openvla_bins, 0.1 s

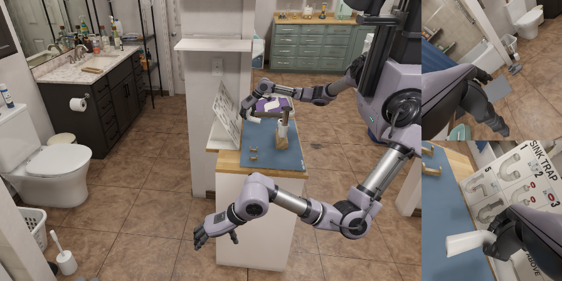R 231 -150 1731, 3 71 71, -92 31 -26, 25, tips 15 25 124, 22 65 125, 5 66 125, -12 42 56, -28 40 51. L 20 312 884, 2 84 54, 99 6 -12, 96, tips 15 12 123, 26 -105 124, 5 -106 125, -16 -106 122, -40 -102 103. Base. Camera 919, -2 -84 -54

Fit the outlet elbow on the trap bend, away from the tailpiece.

128 120 129 138 135 135 27 128 130 126 128 127 127 128 127 127 128 128 128 128 128 128 128 128 128 128 128 128 255 128 128 128 128 128 128 128 128 128 128 128 128 128 128 128 128 128 128
